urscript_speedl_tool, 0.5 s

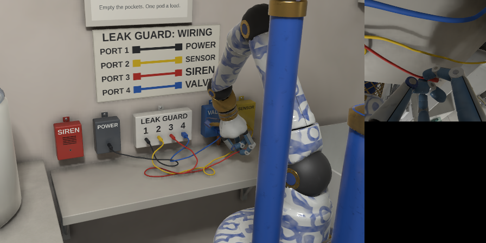R 198 570 1240, 34 93 17, 83 -37 41, 14, tips 0 29 103, 7 -1 130, -9 -1 129. Camera 613, 0 35 94, 100 -1 0

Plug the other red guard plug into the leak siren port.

speedl(in_tool([0.037, -0.056, -0.246, 0.03, 0.21, -0.52]), a=5)
rq_move(232)
set_thumb([0.000, 0.000, 0.000])
set_index([0.000, 0.000, 0.000])
set_middle([0.000, 0.000, 0.000])
